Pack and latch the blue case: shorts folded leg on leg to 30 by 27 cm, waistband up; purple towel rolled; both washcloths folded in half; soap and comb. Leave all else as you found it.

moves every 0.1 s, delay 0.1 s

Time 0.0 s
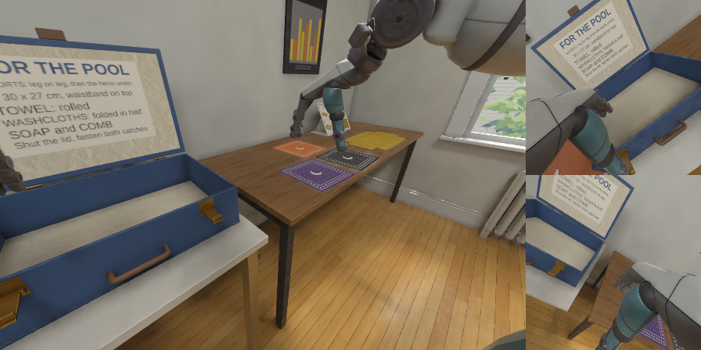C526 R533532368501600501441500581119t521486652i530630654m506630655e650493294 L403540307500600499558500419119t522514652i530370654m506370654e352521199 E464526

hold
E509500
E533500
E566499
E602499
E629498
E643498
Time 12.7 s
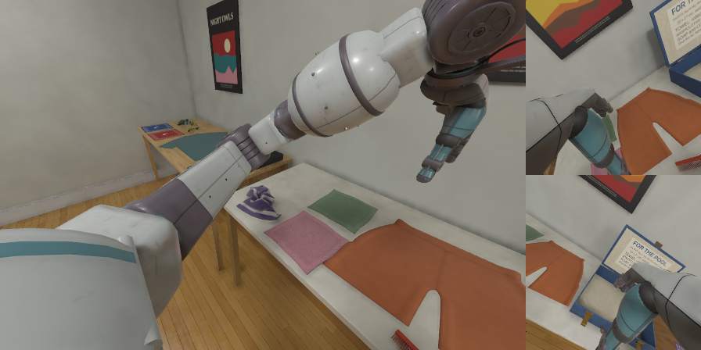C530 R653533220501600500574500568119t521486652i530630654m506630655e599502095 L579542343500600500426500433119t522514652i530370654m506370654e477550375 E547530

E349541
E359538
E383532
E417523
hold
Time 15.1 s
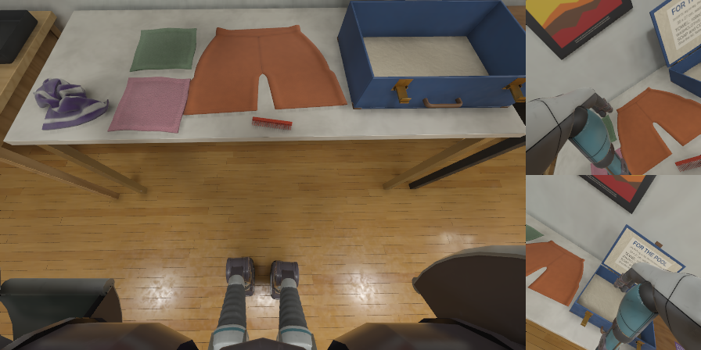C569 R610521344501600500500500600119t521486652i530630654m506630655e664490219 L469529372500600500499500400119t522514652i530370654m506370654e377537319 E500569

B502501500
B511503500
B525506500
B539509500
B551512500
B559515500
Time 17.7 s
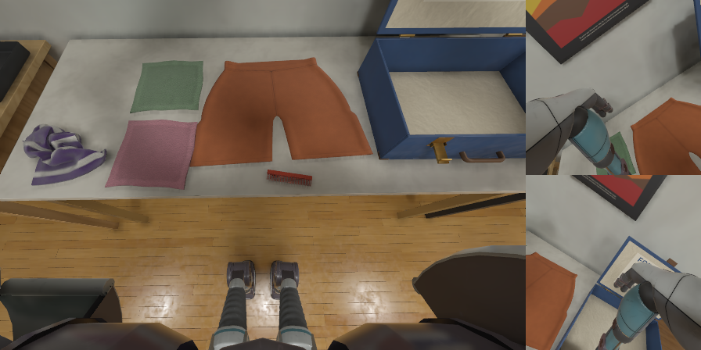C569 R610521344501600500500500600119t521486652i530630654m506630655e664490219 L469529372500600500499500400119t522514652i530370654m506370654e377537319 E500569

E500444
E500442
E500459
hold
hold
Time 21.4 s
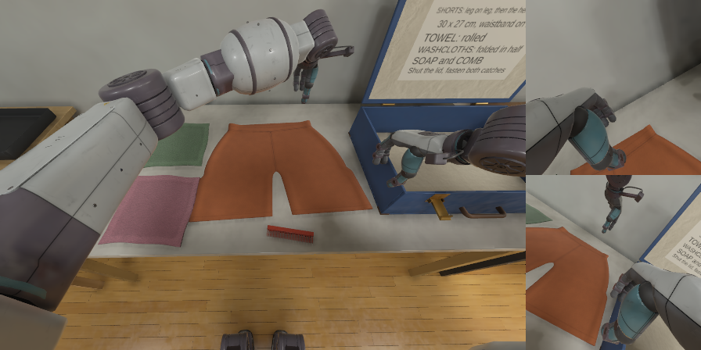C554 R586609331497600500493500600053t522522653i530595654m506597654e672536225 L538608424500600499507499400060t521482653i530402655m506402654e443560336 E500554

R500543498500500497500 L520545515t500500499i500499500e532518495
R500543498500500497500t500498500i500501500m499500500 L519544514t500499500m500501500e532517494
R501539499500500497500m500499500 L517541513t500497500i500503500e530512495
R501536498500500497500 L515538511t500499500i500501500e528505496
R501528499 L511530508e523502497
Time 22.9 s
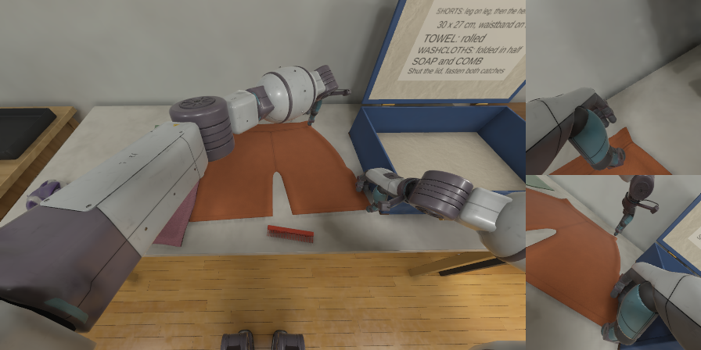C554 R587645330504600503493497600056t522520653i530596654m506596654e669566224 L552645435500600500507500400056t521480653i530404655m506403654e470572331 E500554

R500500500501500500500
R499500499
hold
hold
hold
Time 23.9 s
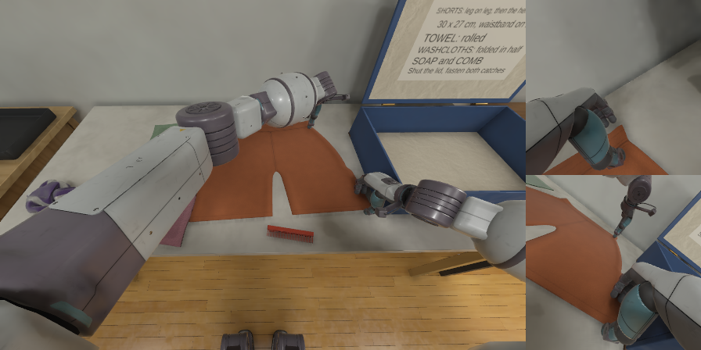C554 R587648330503600505493495600056t522520653i530596654m506596654e669567223 L553648435500600500507500400056t521480653i530404655m506403654e472573330 E500554

hold
hold
R500502500 L499502500
R500504500 L499504500
R500504500
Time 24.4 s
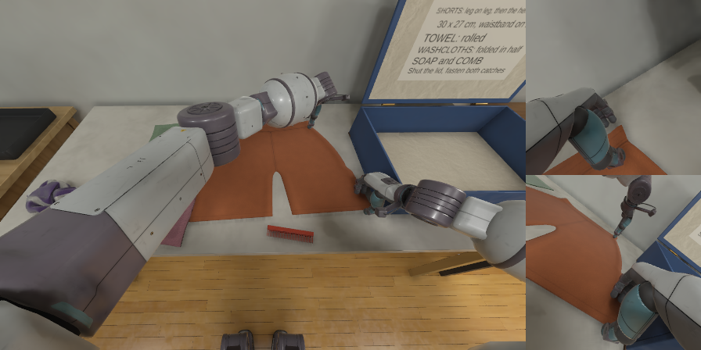C554 R587648331503600505493495600056t522520653i530596654m506596654e668568223 L553648435500600500507500400056t521480653i530404655m506403654e472573330 E500554

hold
L500500500
hold
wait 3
R500500499
hold
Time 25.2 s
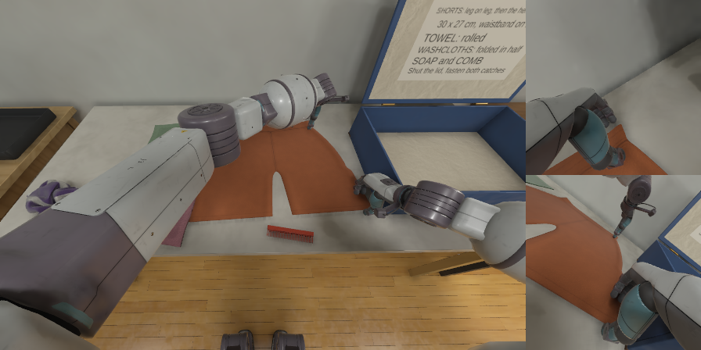C554 R587649330503600505493495600056t522520653i530596654m506596654e668568223 L553649435500600500507500400056t521480653i530404655m506403654e472573329 E500554

hold
hold
R500501500 L500501500
R500503500 L500502500
hold
L500501500
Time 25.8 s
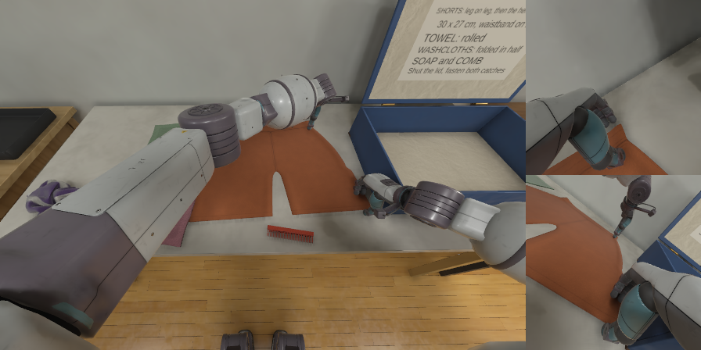C554 R587649330503600505493495600056t521520653i530596654m506596654e668568223 L553649435500600500507500400056t521480653i530404655m506403654e472574329 E500554

hold
hold
R500503500 L500502500
R500505500t500499501 L500503500
hold
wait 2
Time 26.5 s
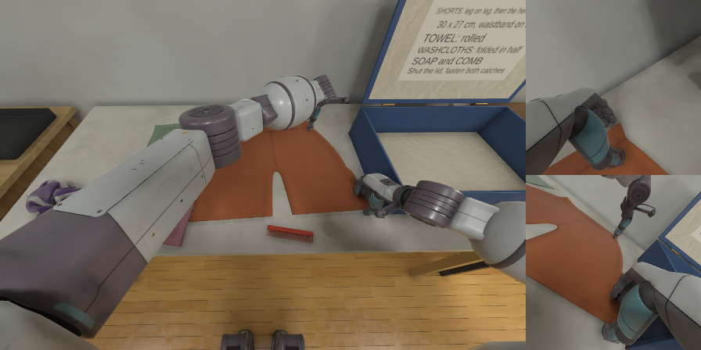C554 R587649330503600505493496600055t521520653i530596654m506596654e668569223 L553650435500600500507500400056t521480653i530404655m506403654e473574329 E500554

L500502501
Rt501498500 L500503501
hold
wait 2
L500502500
L500504500
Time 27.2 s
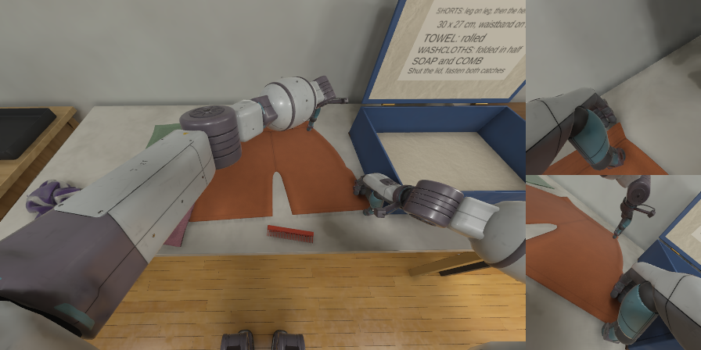C554 R587649330503600504493496600056t521520653i530596654m506596654e668569223 L553651435500600500507500400056t521480653i530404655m506403654e473574329 E500554

Rt502498500
hold
hold
L501503501
L501505501t500501501
Rt502497501
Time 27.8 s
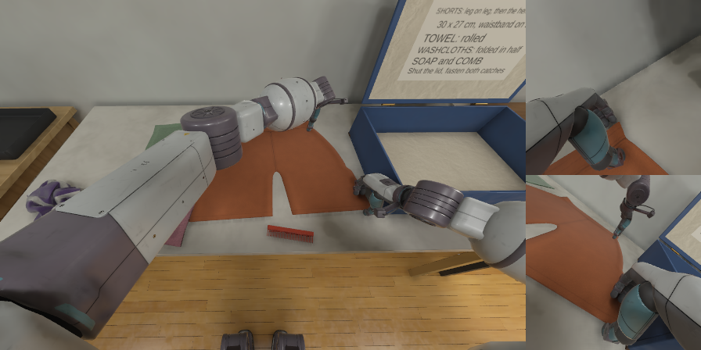C554 R587649331504600504493496600056t521520653i530596654m506596654e668569223 L553652435500600500507500400056t521481653i530404655m506403654e473575329 E500554

hold
L500505500
hold
Lt501501500
Rt501500500 Lt501499500
R500504501t501505500i500497500m500498500 Lt501495500i500503500m500502500
R500504502t501513498i500491499m500495499 L500504499t501487498i500508499m500504499
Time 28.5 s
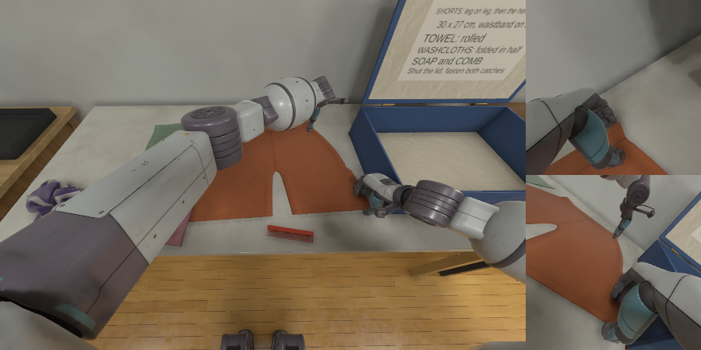C554 R587649331504600504493496600055t521520653i530596654m506596654e668569223 L553652435500600500507499400056t521480653i530404655m506404654e474575329 E500554

Rt502525495i500484497m500492498 Lt502476495i500515497m500508498
R501503503t503526494i500484497m500491498 L500504499t502473494i500516497m500509498
R501502504t502521495i500486497m500491498 L500503499t503469492i500518496m500511498
R500501503t500507499i500492499m500494500 L500502499t503478494m500509499
R500501502t499499502i500495500m500496501 L500502499t502488497i500508499m500507499
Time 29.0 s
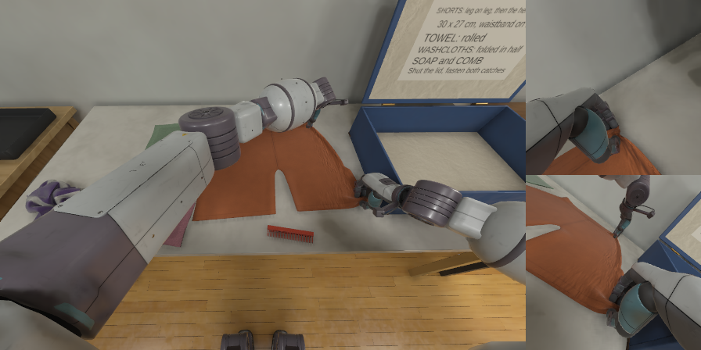C554 R587650331503600505493495600013t523548648i530579652m506584652e668570223 L553652434500600500507500400012t522452648i530424651m506416652e472575329 E500554

Rt499495503m500497501 L501501498t500501502i500502501m500504501
R500500502t499494503i500500501 L500501497t499506503i500499501m500502501
R500501502t500495502i500501501 L500501497t499507503i500498501m500500501
R500501503t499493502i500503501m500501501 L500502497t499511504i500495502m500498501
Rt499492502i500504501 Lt499514504i500494502e498498502
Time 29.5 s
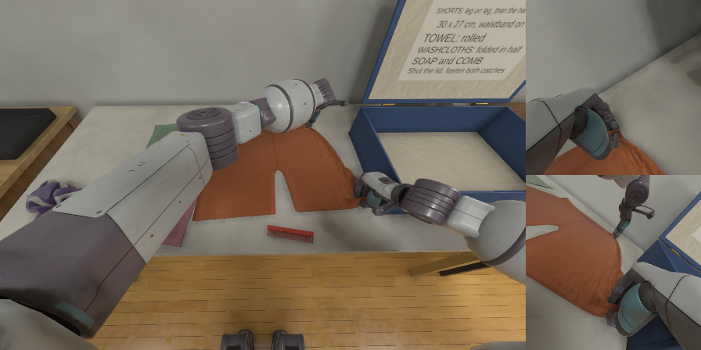C554 R587650333503600505493495600016t522543651i530578653m506581653e667572223 L553652433500600500507500400009t523452649i530425652m506420653e471576329 E500554

R500502503t499491502i500504501 L501503497t499514504i500494502
Rt499495502i500501501m500499501 L501503497i500498501m500501501
R500502502t500500501m499500500 L501504497t499511503
R500503502t501511498i500493498m500497499 L500504498t500504502i500503500
R500503503t502521493i500486495m500493497 L500505498t500499500
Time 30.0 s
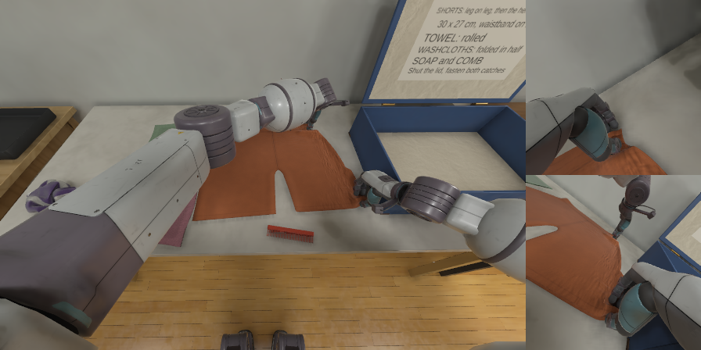C554 R587649334503600505493495600022t522539653i530581654m506581654e667572224 L553651432500600500507500400021t521461653i530419655m506420654e470575330 E500554

Rt503530488i500481493m501490496 L500505498t501488497i500509498m500504499
R500501503t502522491i500486495 L500505498t503479493i500515495m500508497
R500501503t502519491i499486495m500494498 L499504498t504470488i500520492m500511495
R500501503t502520491i499485495m500494499 L499503498t503476489i500516493m500510496
R500501502t502521491i499484495 L500502498t503478490i499516493
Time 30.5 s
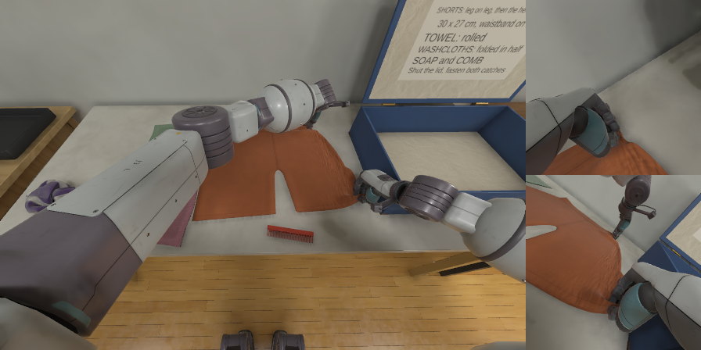C554 R587650335503600505493495600000t523554649i530573652m506574651e667574224 L553652430500600500507500400000t523447649i530429652m506427652e469575330 E500554

R500501502t502522490i500483494m500493498 L500502498
R500501503t503523490i500482494m500493498 L501502497t503478490i499518493m500506498
R500501503t503524489i499481493m500492497 Lt503478490
R500501503 L501502498t503477490i500519493m500507498
R500502503t502525488i499480492m501492497 L500502497i499520492
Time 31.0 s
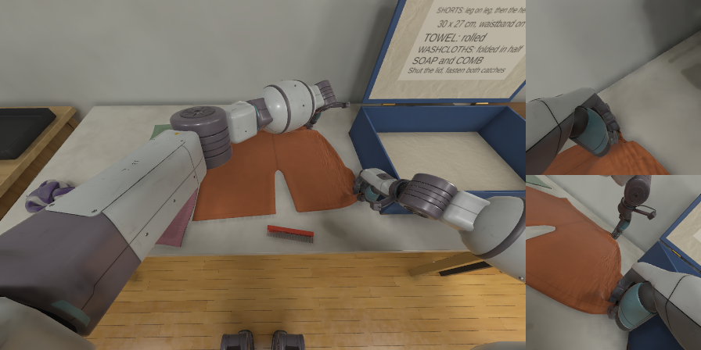C554 R587649336503600505493495600000t523553650i529572653m506571652e666575225 L553652430500600500507500400000t523446649i530428653m506429652e467575330 E500554

Lt503476489m501507497
R500501502 L500503498i499521492m501508497
Rt503526488 Lt504476488
R500502501m500492497 Li500522491
Ri499479492 Lt503474488m500509497
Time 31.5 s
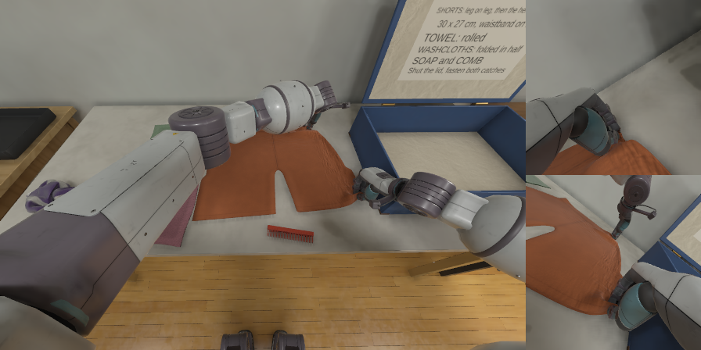C554 R587649337503600505493495600000t523553650i530572653m506571653e666576225 L553652429500600501507501400000t523446650i530429654m506430652e466575330 E500554

L501503499
Rm501491496
Rt503527487 Li497522491m501509496
Ri501478491 Lt503474487
hold
Lt504473487
Lm500510496
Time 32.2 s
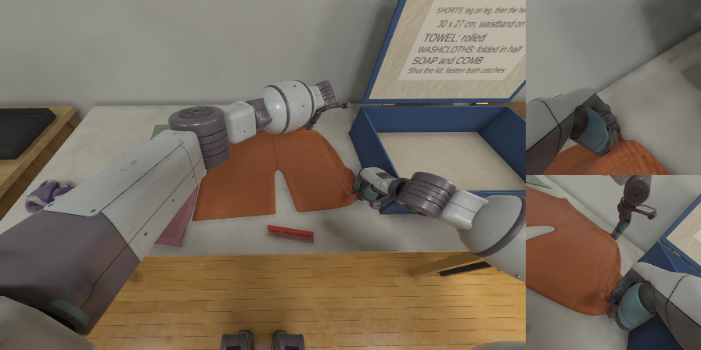C554 R587649337503600506493495600000t524553650i531571654m506571653e666576225 L553651429500600501507501400000t522446650i531430654m506430653e467575330 E500554

Rt502528487m500491496 Li498522490
R500499500 L500502500
R499489500499499499500 L500496500499500499500i499523490
R498478501498498498500m501491496 L499488500499500498500
R497469502497498497500 L497482500500500497500t504472486
R494466501497498497500 L495479500500500496500t504472486i492517492m501509495
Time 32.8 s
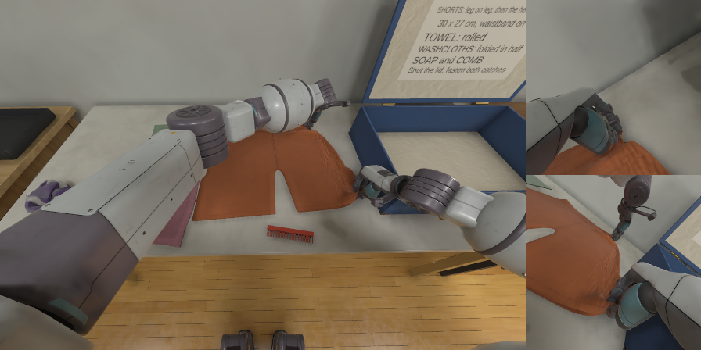C554 R586645336505600504492496600000t524554651i533571654m505570653e666574226 L553649428501600500507500400000t522446650i537435653m505432653e465575330 E500554

R492466500497498497500 L495479499500500496500t503476488i492511495m501510495e482491504
R490466500497499497500 L494478499500500496500i493513494
R488465501497499497500 L493478499500500496500i496518491
R485465500497498497500 L491479500499500496500
R481464500496498497500 L489478500499500496500t506476488m502511495
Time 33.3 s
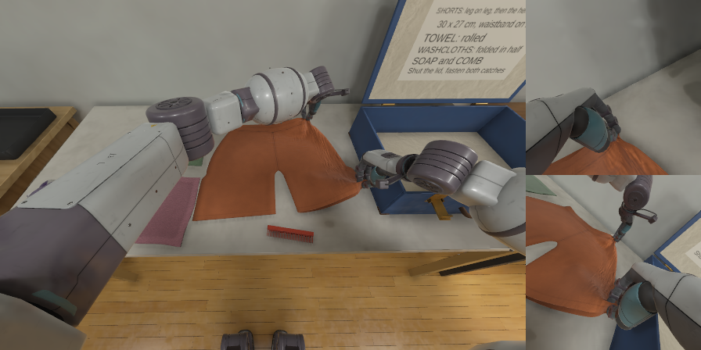C554 R582628336510600500489501599000t524554651i533572654m506570653e666574232 L550639428508600501507500400000t520441649i530434653m504431653e455572333 E500554

R479465500496498496500 L486478500500500496500i502520491
R475466500496498496500 L485479499500500496500
R473466499497498496500 L483479499500500496500e474492502
R469467499497498496500 L482479499499500496500t509475488
R467468498497498496500 L480480499499500496500
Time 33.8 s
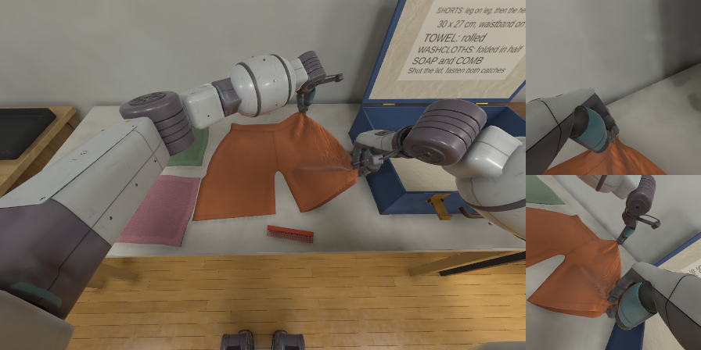C554 R572611336516599495486507599000t524554651i533572654m506570653e659584248 L544628428515599501507500400000t516441649i527435653m505428655e444569334 E500554

R463471498496498496500e467516559 L478482499500500495500
R462472499497498496500 L476483499500500495500
R462476499497498497500 L477485498500500496500
R464480498497499497500e465502551 L479487498499500496500
R465483497498499497500e475481548 L480489498499501496500
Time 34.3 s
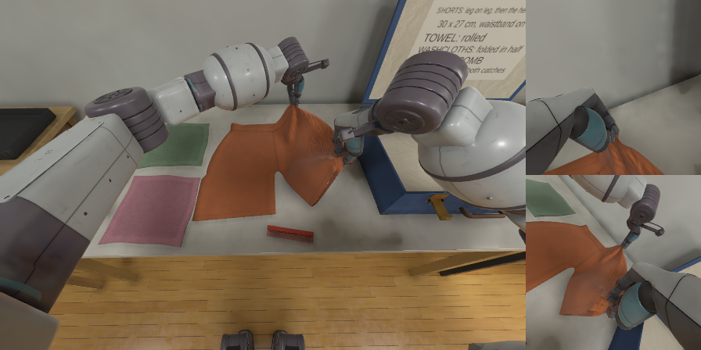C554 R555596335522597492483512598000t524554651i533572654m506569653e643591275 L534618427522598501507499400000t516441649i527435653m505428655e429567333 E500554

R465484498498499497500e484462547 L479490499500500496500
R465485498498498497500e487453544 L478491498500500497500
R461487497498498497500e481452545 L475493498500500497500
R456488497498498497500e474451546 L472492499500500496500
R451490496498498497500e465453547 L470494498500500495500
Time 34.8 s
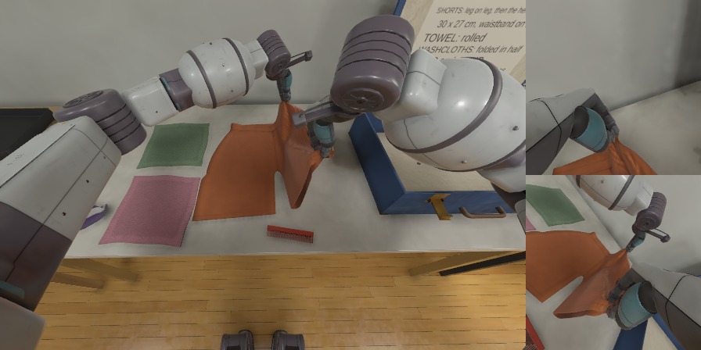C554 R537588333528595489482516597000t524554651i533572654m506569653e632575299 L523613426528596500507498400000t516441649i527435653m505428655e417567330 E500554

R448492496499498497500e459457544 L468495498499500495500e468501489
R447496496499498498500e455461540 L468498498499500495500e469502488
R448499496499498498500e454456536 L468498498500500495500e470502487
R449503496499497497500e453451532 L469501498500500495500e471505486
R450505495500497497500e451447528 L469503498500500495500e472505486
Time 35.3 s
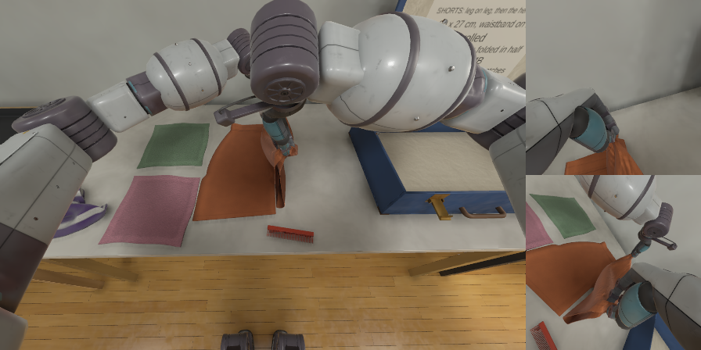C554 R512586332534593488480519596000t524554651i533572654m506569653e611552321 L508611425536593500507498400000t516441649i527435653m505428655e402568325 E500554

R463505496500498498500e464460518 L478503498500500496500
Re484481507 L489502499
R498500500
R504500500
hold
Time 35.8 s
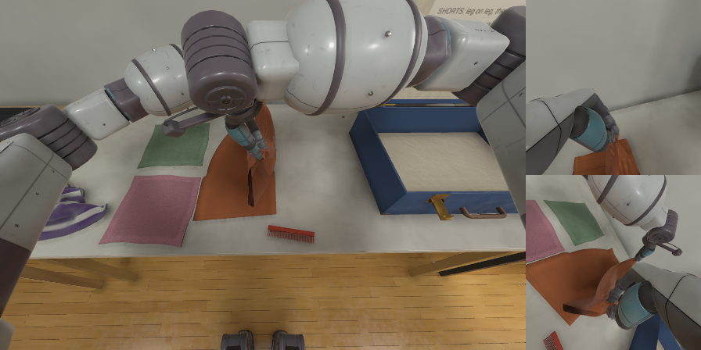C554 R498587330538592489478521595000t524554651i533572654m506569653e597536329 L499612425541591500507497400000t516441649i527435653m505428655e394570320 E500554

hold
hold
R498500500 L498500500
R498500500 L498500500
hold
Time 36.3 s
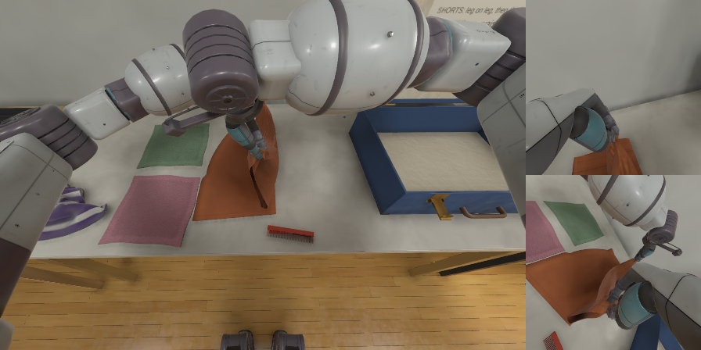C554 R498587330538592489478520595000t524554651i533572654m506569653e597536329 L499612425541591500507497400000t516441649i527435653m505428655e393569320 E500554

hold
hold
hold
hold
hold
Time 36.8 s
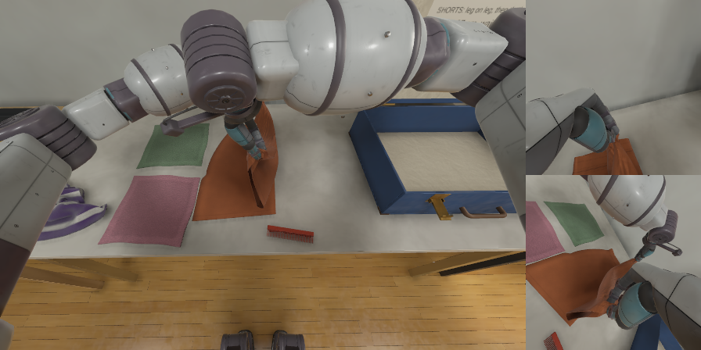C554 R497587330538592489478520595000t524554651i533572654m506569653e596536329 L498612425540591500506497400000t516441649i527435653m505428655e393570320 E500554

hold
hold
hold
hold
hold
